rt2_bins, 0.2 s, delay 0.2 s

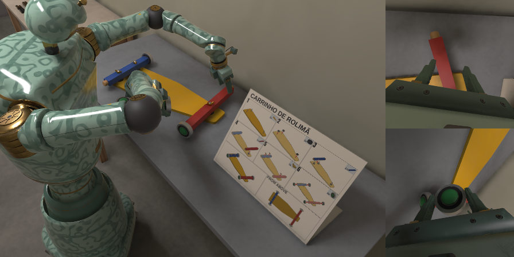R 398 152 927, 33 52 -79, -18 86 48, 67. L 636 326 907, 26 15 -95, 49 -87 0, 63. Base. Camera 545 -775 1648, -3 74 -67, 100 5 1

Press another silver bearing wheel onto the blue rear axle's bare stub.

0 126 132 128 123 125 136 122 128 128 128 128 128 128 110 128 128 128
